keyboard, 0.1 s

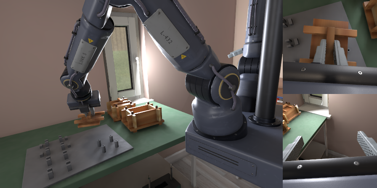R 545 31 956, -75 36 56, 57 -8 82, 110. L -237 216 612, -12 79 61, 98 0 19, 14. Base. Camera 376, -2 24 97, 100 8 0

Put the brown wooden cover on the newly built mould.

L> d12 r1 w11 e4 x14
